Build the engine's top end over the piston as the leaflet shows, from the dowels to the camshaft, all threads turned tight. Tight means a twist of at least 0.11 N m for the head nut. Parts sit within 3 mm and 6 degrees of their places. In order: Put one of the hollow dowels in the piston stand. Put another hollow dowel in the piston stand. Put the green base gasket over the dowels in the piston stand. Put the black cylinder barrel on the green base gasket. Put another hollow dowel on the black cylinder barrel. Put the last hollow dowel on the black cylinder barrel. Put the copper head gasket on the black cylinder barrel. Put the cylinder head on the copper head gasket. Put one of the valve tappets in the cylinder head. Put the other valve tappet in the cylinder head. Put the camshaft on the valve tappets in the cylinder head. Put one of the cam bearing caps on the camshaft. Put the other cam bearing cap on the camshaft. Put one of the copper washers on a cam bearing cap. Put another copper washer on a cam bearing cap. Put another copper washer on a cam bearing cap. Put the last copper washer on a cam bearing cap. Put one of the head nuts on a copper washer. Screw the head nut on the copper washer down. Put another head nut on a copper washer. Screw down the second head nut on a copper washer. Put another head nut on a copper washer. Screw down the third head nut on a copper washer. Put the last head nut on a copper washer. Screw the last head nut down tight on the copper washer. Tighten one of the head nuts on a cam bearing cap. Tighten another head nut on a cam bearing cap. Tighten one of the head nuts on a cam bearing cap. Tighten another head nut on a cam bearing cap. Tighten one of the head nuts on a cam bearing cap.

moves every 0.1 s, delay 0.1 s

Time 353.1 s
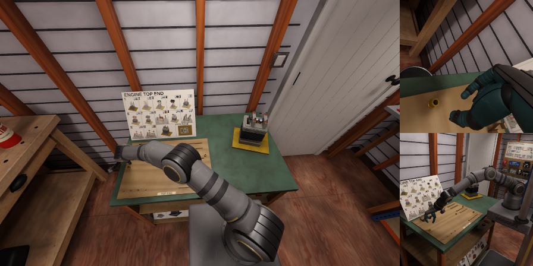C550 R406672348501600500437501578013t512522605i513557605m506536562e488590300

hold
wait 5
R502499501
hold
hold
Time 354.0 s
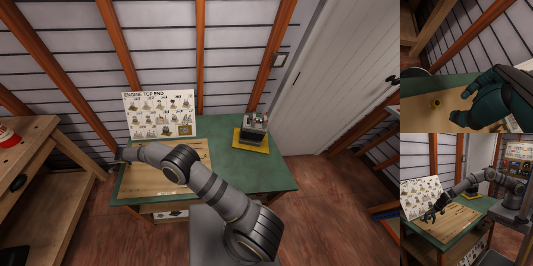C550 R405673348500600500437500578013t512522605i513557605m506536562e488590299

R501499500
hold
R500500499
R497505497499499500500
R493511494499498500500
R490515492
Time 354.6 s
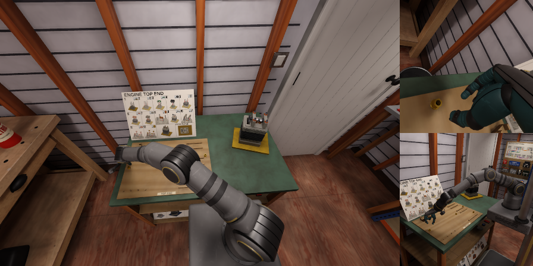C550 R405674348500600499437501577013t512522605i513557605m506536562e487591299

R490516491500498501500
R493516494
R498515497
R500512500500499500500
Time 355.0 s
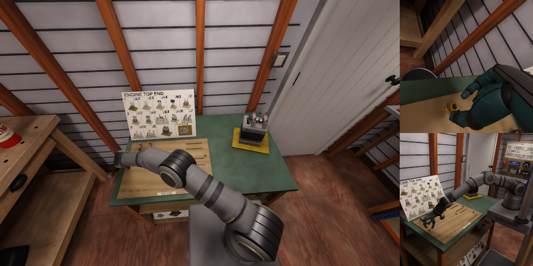C550 R402680345500600499435501576013t512522605i513557605m506536562e485596299

R501509500
hold
hold
hold
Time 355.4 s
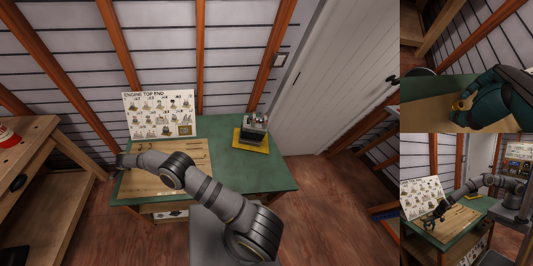C550 R402683345500600499435501576013t512522605i513557605m506536562e484599299

Rt500504500i500499501
Rt500506500i500497501
Rt500506500i500496500
Rt500505500i500494500
Rt500505500i500494500
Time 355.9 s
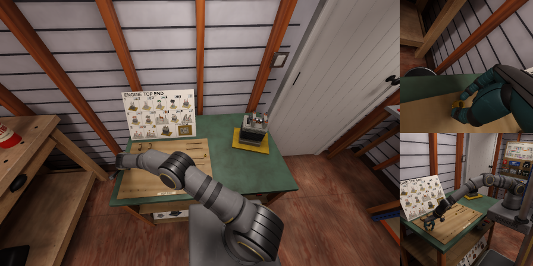C550 R402683345500600499435501576006t513527605i513554606m506536562e484599299

Rt500505500i500494500
Rt500502499i500497499
Rt501506498i501494498m500500499
Rt501510496i502490496m500500497
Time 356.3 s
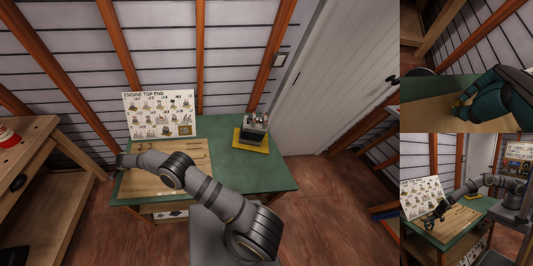C550 R402683345500600499435501576003t512529605i513551606m506536562e484599299

hold
Rt501511497i502490497m500500497
Rm500500497
Rt501510497i501490497
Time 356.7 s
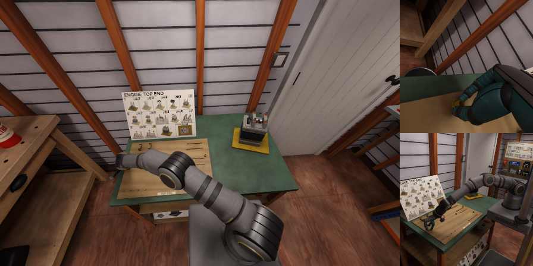C550 R402683345500600499435501576001t513530604i514550605m506537559e484599299

hold
Rm500500497
hold
hold
